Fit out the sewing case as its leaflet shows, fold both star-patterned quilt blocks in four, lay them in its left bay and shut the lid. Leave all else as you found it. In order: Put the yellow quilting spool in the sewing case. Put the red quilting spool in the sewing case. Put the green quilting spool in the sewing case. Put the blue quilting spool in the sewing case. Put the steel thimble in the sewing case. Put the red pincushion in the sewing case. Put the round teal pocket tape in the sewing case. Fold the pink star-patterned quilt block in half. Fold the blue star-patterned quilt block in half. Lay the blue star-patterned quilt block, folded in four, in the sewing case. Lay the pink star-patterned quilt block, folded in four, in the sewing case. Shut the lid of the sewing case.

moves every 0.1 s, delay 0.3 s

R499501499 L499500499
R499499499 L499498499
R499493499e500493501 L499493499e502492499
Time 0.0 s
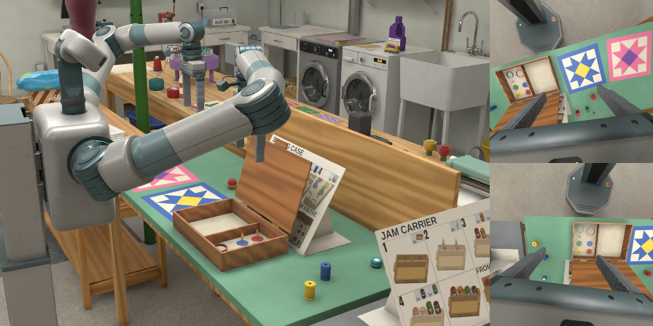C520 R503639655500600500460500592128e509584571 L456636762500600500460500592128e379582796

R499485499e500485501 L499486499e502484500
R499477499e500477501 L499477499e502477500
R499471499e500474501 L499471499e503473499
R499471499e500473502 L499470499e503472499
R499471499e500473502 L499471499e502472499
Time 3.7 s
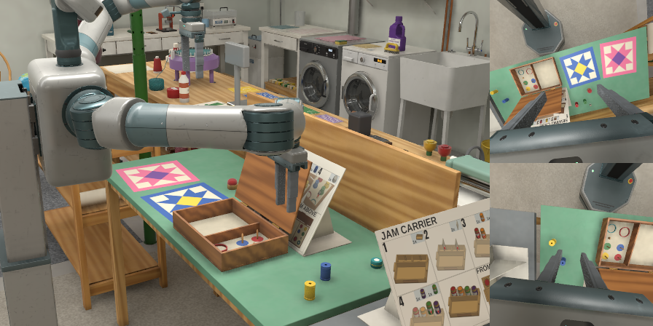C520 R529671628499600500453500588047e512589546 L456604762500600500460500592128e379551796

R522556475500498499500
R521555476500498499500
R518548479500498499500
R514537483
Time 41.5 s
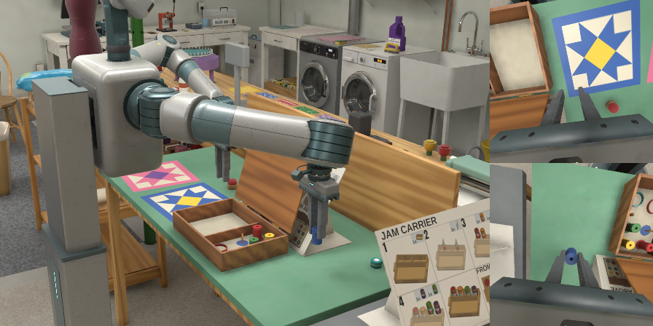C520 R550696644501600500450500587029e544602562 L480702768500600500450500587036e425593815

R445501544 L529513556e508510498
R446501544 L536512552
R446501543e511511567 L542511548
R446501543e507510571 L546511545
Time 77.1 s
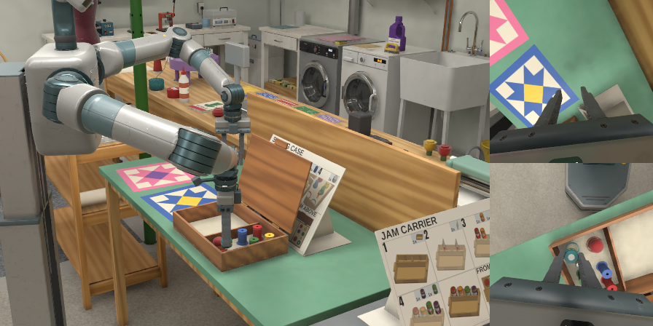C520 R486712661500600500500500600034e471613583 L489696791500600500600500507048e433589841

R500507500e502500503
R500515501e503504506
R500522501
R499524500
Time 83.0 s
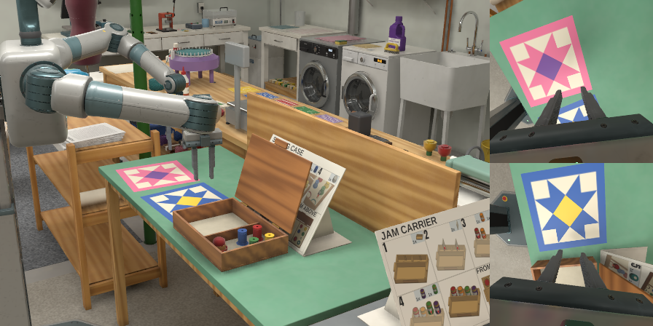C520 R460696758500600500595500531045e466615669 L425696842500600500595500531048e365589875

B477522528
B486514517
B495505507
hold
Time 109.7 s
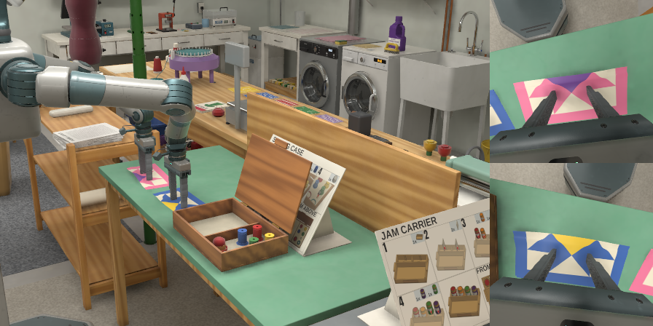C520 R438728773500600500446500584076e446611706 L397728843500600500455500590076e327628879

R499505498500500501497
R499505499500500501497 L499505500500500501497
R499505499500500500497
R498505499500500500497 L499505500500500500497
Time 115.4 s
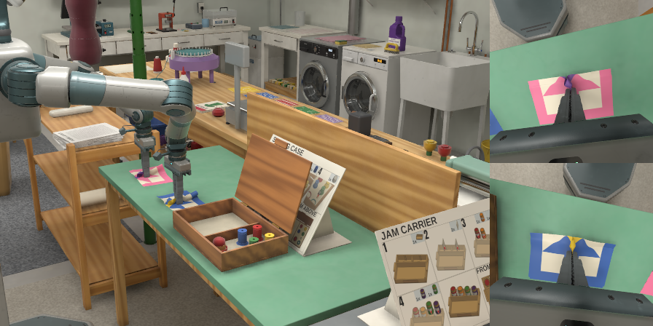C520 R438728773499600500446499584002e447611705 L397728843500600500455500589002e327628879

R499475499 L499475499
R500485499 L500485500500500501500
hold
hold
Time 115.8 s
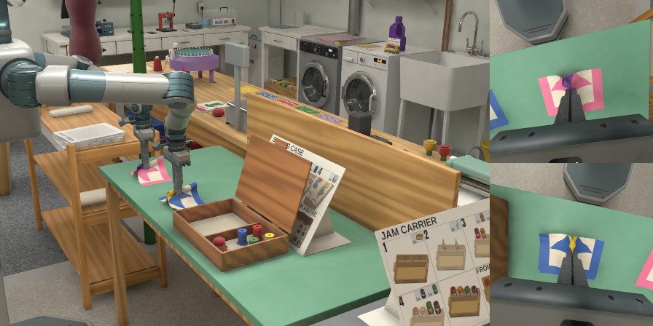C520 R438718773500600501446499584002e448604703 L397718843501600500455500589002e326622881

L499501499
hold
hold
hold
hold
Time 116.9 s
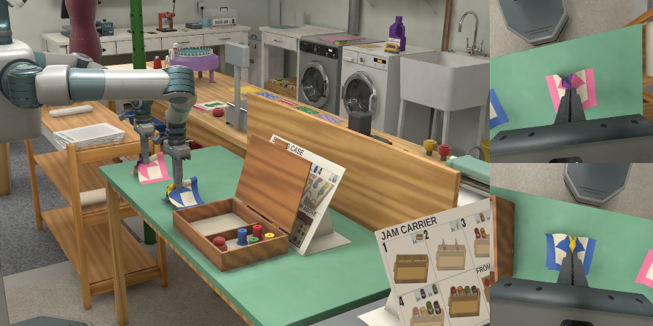C520 R438712773499600500446499584002e448599702 L397712843500600500455500589002e326619882

R499486499499520500500 L499484499500518501500
R499489500500522500500 L500487500500520500500
R499489499500523500500 L499489499500521500500
R499489499500523500500 L499489499500522500500
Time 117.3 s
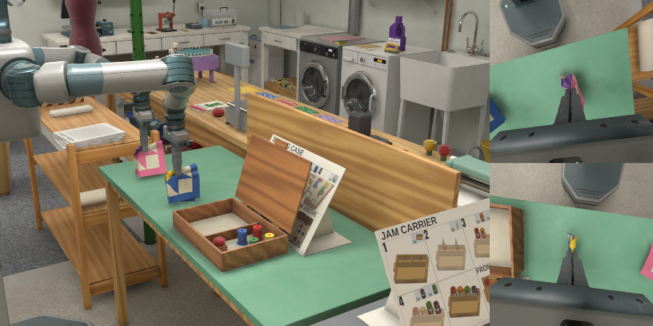C520 R438699773500600500454499589002e448590699 L397699843500600500462500592002e325612884

R499489499500523500500 L499489499501522500500
R499489499500523500500 L499489500501522500500
R500489499500522500500e499490500 L499489499500521500500
R499489499500522500500 L499489499500521500500
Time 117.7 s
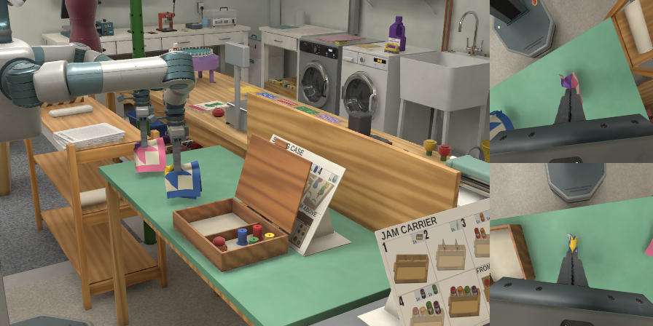C520 R438694773500600500483500599002e448587698 L397694843500600500490500599002e325608884

R499489499500522500500 L499489499500521500500e502490500
R499489499500523500500 L499489500500521500500e502489500
R500489499500523500500 L499489499500521500500
R500489499500523500500 L499489499500521500500
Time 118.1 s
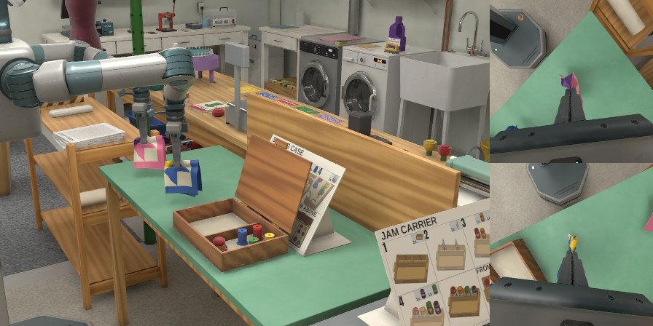C520 R438691773500600500507500600002e448585698 L397691843500600500513500599002e325606884

R499489500500522500500 L499488499500522500500
R499489500500522500500 L499489499500522500500
R499489499500522500500 L499489499500521500500
R499489499500523500500 L499489500500521500500
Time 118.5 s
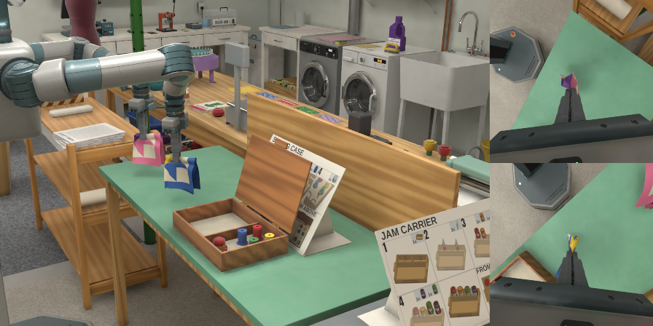C520 R438686773500600500538500592002e448581697 L397686843500600500541500591002e324602885

R499489499500523499500 L499488500500521500500
R499489499500523499500e498490501 L499489499500521500500
R499490499500522500500e498490501 L499489499500521500500
R499490499500521500500 L499490499500521500500
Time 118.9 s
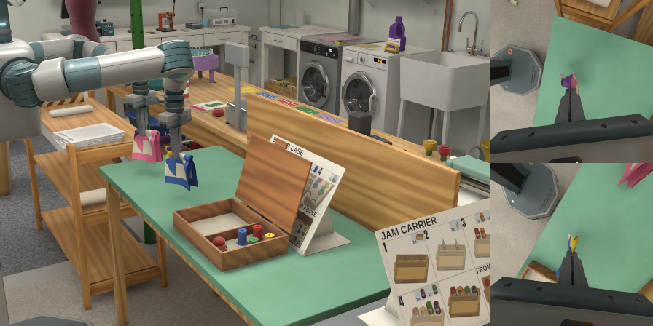C520 R438682773500600500559500581002e448579696 L397682843500600500561500579002e324601885

R499491499500518500500 L500491499500518500500
R499493499500514500500 L499493499500514500500
R499496499500509500500 L499496499
hold
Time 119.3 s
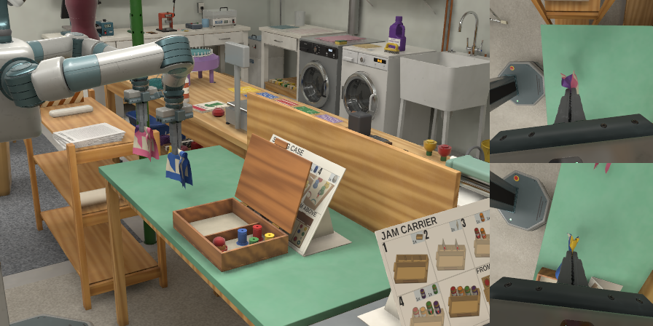C520 R438678773500600500579500561002e447576696 L397678843500600500579500561002e324598885

L499500499501501500500
hold
hold
hold
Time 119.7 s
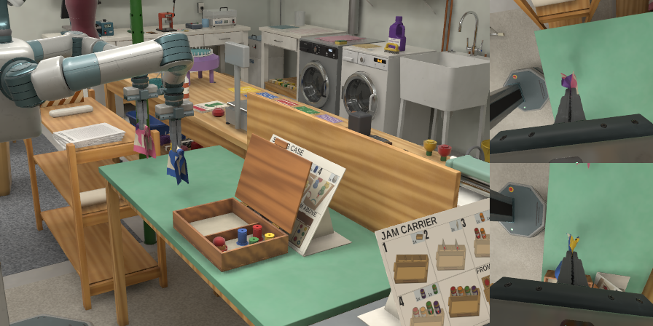C520 R438676773500600500586500550002e447574696 L397676843500600500586500551002e323597885

hold
hold
hold
hold
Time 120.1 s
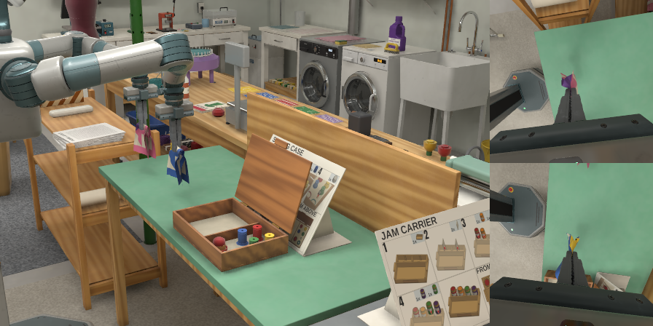C520 R438676773500600500587500550002e447574696 L397676843500600501587499550002e324597885

B500499500
B501492500
B503480500
B505467500
B506456500
L503500496 B507447500
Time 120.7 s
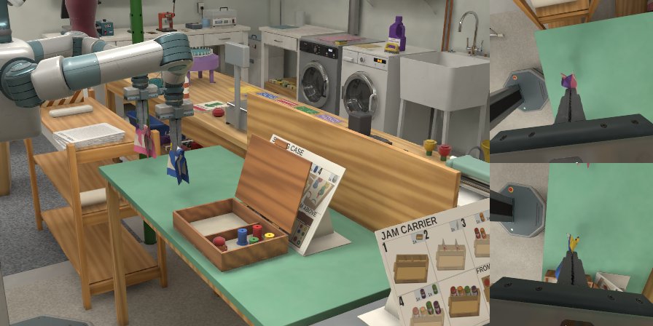C520 R438676773500600500586500550002e447574695 L397676843500600501587499550002e324597884

B509441500
B509438500
B509438500
B508442500
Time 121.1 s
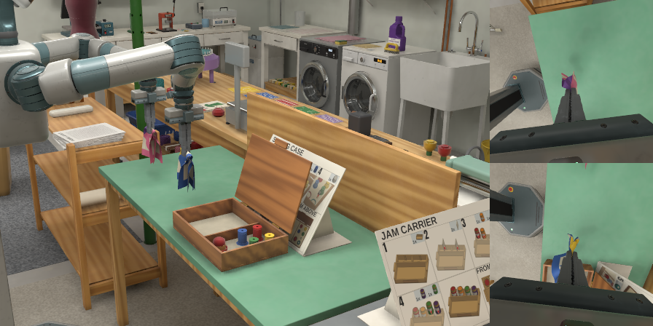C520 R450676758500600500587500550002e459574681 L408676828500600501587499550002e336597870

B508448500
B506456500
B505467500
B503480499
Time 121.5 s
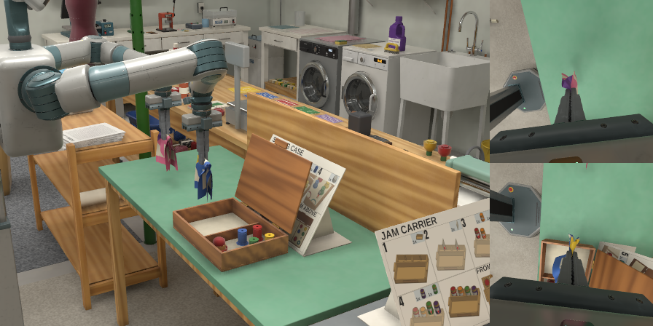C520 R467676737500600500586500550002e475574660 L425676807500600501586499550002e352597849

hold
hold
hold
hold
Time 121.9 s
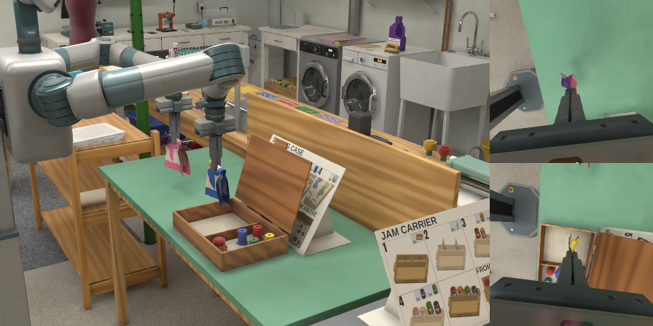C520 R477676724500600500587500550002e485574648 L435676794500600501587499550002e362597837

hold
hold
hold
hold
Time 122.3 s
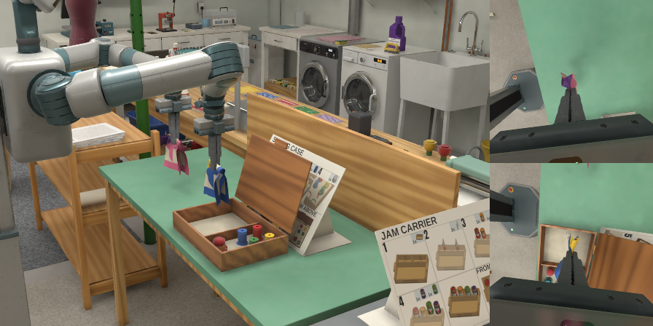C520 R475676726500600500586500550002e485574648 L434676796500600500586499550002e362597837

hold
hold
hold
hold
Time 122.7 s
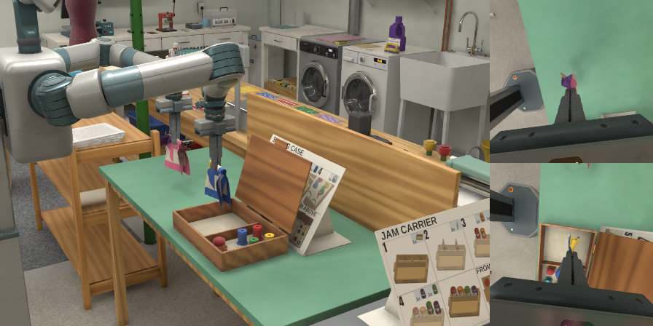C520 R476676725500600500587500550002e485574648 L435676795500600501587499550002e362597837

hold
hold
hold
hold
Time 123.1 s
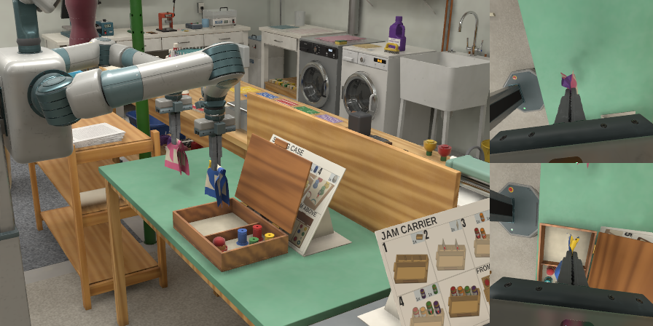C520 R476676725500600500587500550002e485574648 L435676795500600501587499550002e362597837

hold
hold
R500501498
R502506492502500497500
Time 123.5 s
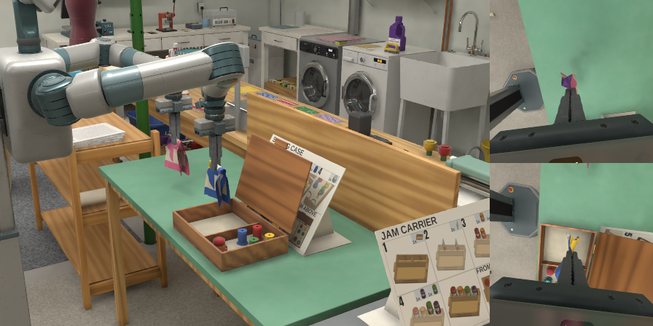C520 R476676725500600500587500550002e485574648 L435676795500600501587499550002e362597837

R505513488504500494500
R511524491505500493500
R518533500504500493500
R523539508503500494500
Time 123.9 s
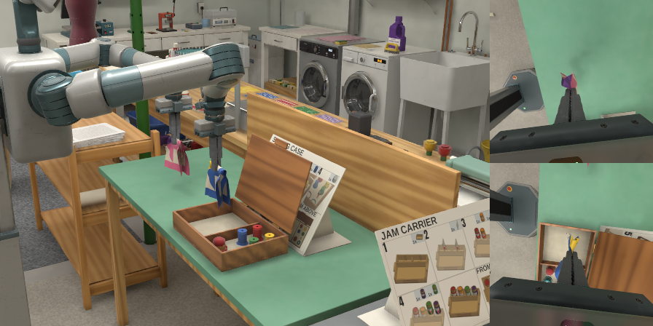C520 R477677724502600501587498550002e485574647 L435676795500600501587499550002e362597837

R525540513503500495500
R522541512503500495500e501525516
R516542509503500495500e501527513
R502538501503500494500e501524508
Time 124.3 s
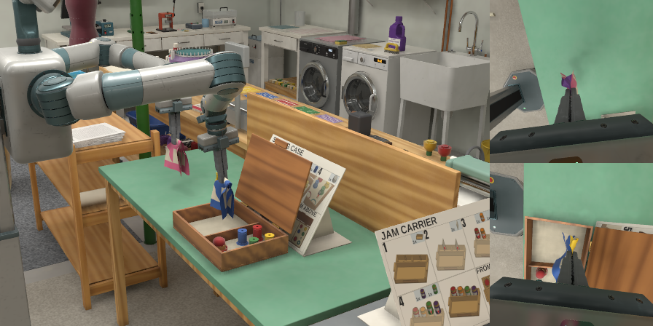C520 R483689724510599506586489550002e486580646 L435676795500600501587499550002e362597837

R489534493503500495500
R477530487503500496500e503528491
R473527485503500496500e502532486
R472525483503500496500e501530488
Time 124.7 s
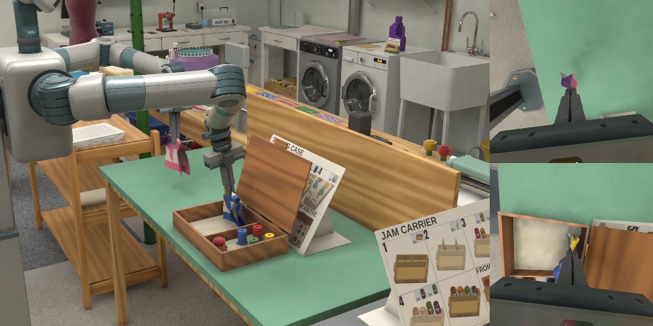C520 R488703726516598509585482549002e487589650 L435676795500600501587499550002e362597837

R472524483503500496500
R471525483502500497500
R471525483502500497500
R474523485502500497500
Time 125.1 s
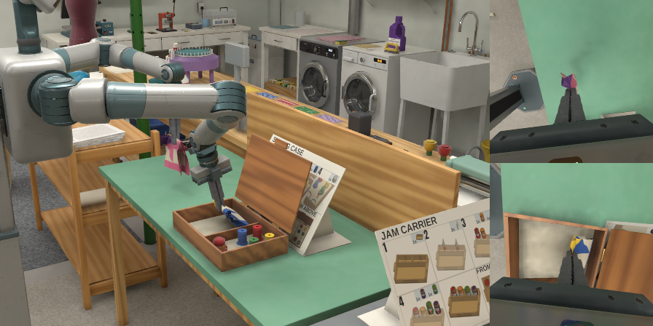C520 R479712721521597512584476549002e487599646 L435676795500600501587499550002e362597837

R478519487
R486512492501500498500
R493506496
hold
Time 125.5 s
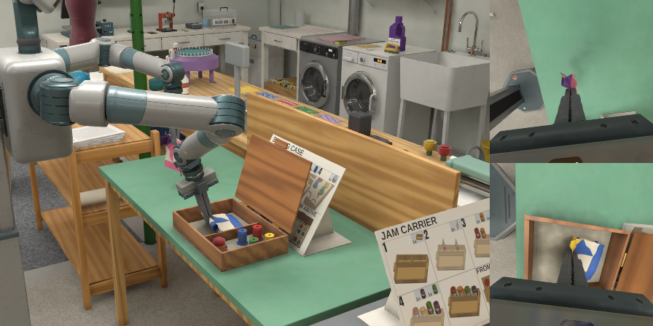C520 R469721716524596514583472548002e487609644 L435676795500600501587499550002e362597837

hold
hold
R499500499500500500512
hold
hold
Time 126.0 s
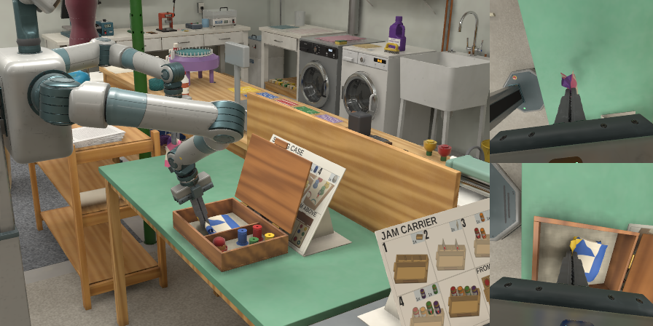C520 R467723714525596515583470548002e486613643 L435676795500600501587499550002e362597837

R499501500
R494499497
R485495491e500497500
R479486487
R479474487
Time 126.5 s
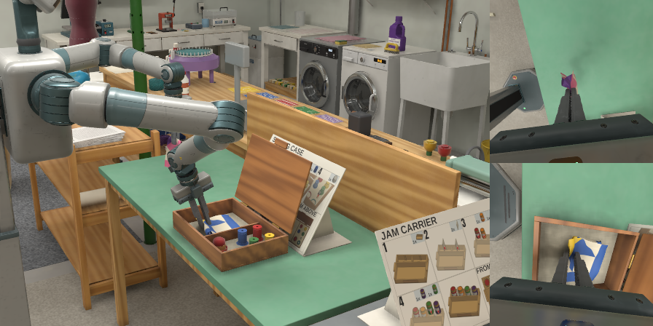C520 R467723714525596515583471548014e486612643 L435676795500600501587499550002e362597837

R486466490499498500500
R497462492499495500500e504465491
R508464494498490501500e503459488
R518468495496484501500e503464478
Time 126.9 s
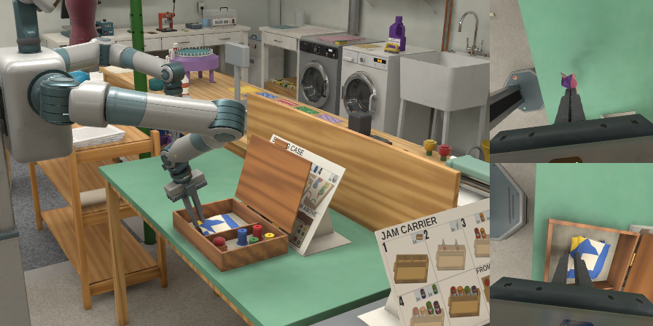C520 R460716711525596515582470548014e487609642 L435676795500600501587499550002e362597837

R525472496495480502500e501471471 L502500493
R529474495495478502500e499471473 L508501483
R531474495496477501500 L516501469501500499500
R531475495496477501500e497474478 L524502456
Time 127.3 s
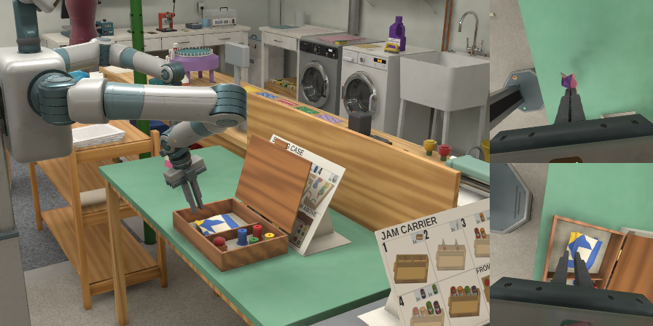C520 R463705709523596516577472557014e488599638 L435676795500600501587499550002e362597837

R531474495495477501500e497479478 L529502447
R531474495495477501500 L531502442500500498500
R530475495495477501500 L531502441
R530474495495477501500 L531502441500500498500
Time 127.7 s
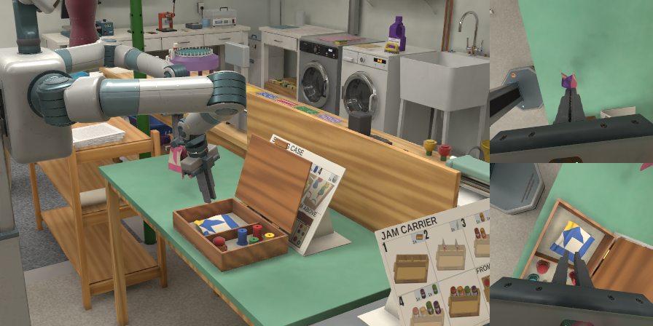C520 R473696708517597516559477578014e487588628 L440677786501600501586499550002e370598833

R530474495495477501500 L531502442501500498500e549501458
R530474495495476501500 L531502442e545500458
R531474495496476501500 L531502442501500498500e544500454
R530476494495476501500 L531503442500500498500e540504454
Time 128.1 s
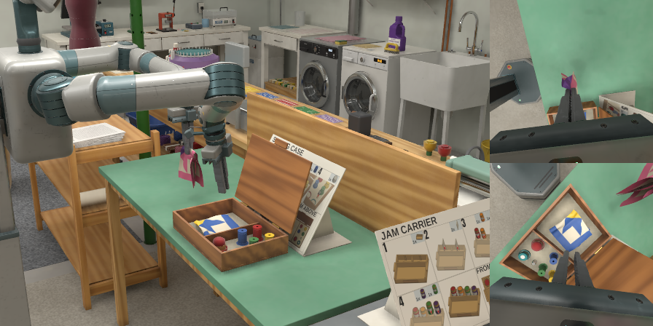C520 R485686706511598514535483592014e486581622 L451677766502600502586497550002e388599822

R531473495496477501500 L531501442500500498500e537503452
R530474495495477501500 L530502442500500498500e535505449
R530473495495477501500 L532505447501500497500e532505448
R530475495495477501500 L535513455501500496500e528510449
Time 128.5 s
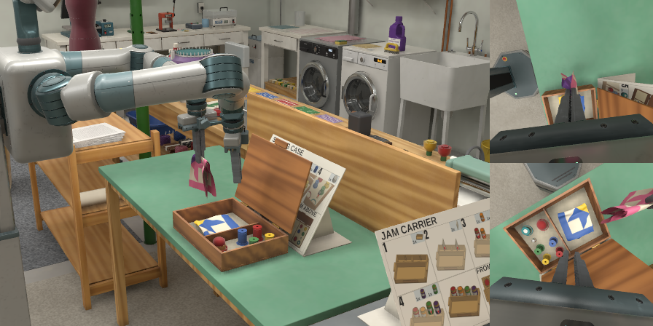C520 R496677704506599511507489599014e485576619 L463678745503600503586496550002e404600806

R530475495495477501500 L536522472502501495500e520513459
R531474495495477501500 L535530492502501494500
R527476496495478500500 L531537508503500494500
R523480497496482500500 L528540516503500493500
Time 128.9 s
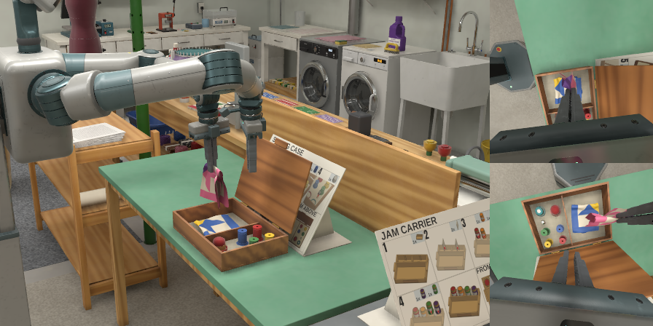C520 R507668702502600506480494598014e484573620 L474680726505600504586493551002e416602787

R515486499497487500500 L517540513503500493500
R508493499 L501539504503500494500
L486535494503500494500
L476531488503500495500e497514501
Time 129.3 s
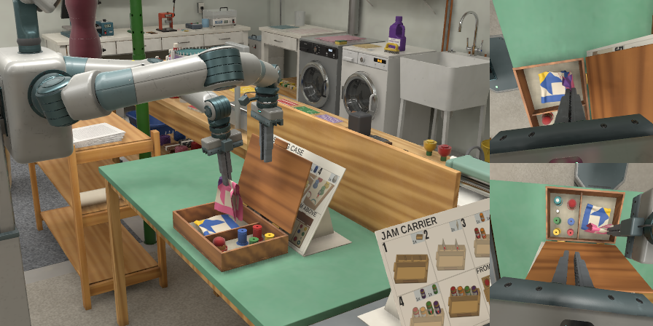C520 R518659700499600501455499589014e485572624 L487691725511599507586487550002e419609779

L471528485502501496500
R498500500 L470526485502500497500
L470526484502500497500
L469526484502500497500
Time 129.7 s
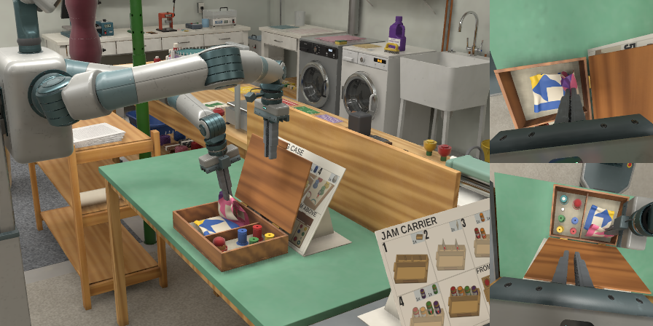C520 R520657700499600500450500586014e485572625 L485704724518598511584479549002e418616778

L471524484502500497500
L473522486502500497500
L480516489
L488510494
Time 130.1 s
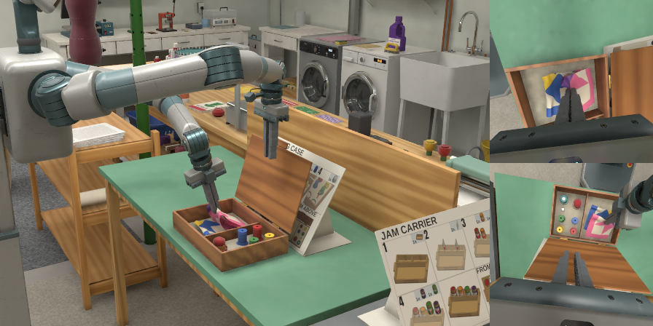C520 R520657700499600500450500586014e485572625 L475713719522597513583474549002e417621778

hold
hold
L499500501
hold
